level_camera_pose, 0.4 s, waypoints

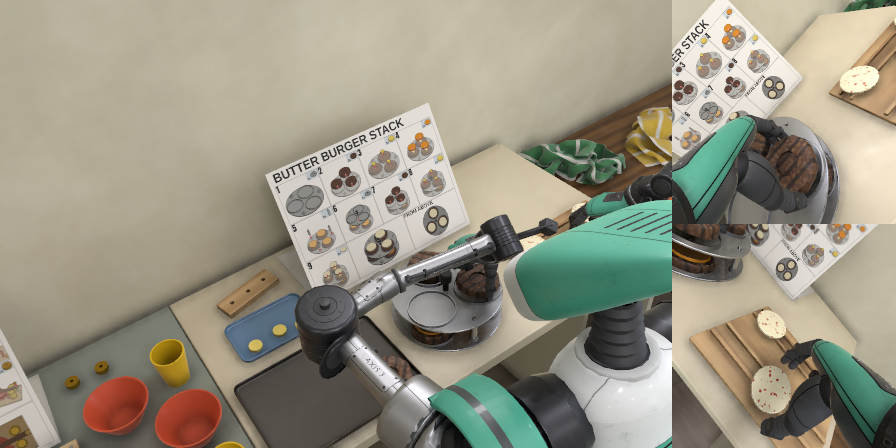R 449 991 1050, 0 100 0, -79 0 62, 80, tips 15 -1 124, 23 94 126, 6 94 126, -10 40 66, -21 39 59. L 178 948 928, 0 100 0, 30 0 -95, 76, tips 15 -2 125, 24 -93 126, 6 -93 125, -10 -42 56, -22 -42 51. Base. Camera 1038, -7 64 76, 99 11 0
R612748512500600500421500562080t500500500i500500500m500500500r500500500l500500500 L545737482500600500530500405076t500500500i500500500m500500500r500500500l500500500 B500500500

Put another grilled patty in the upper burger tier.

R612748512500600500421500562079 L544737482500600500529500404061t500490501i499504500m500505500
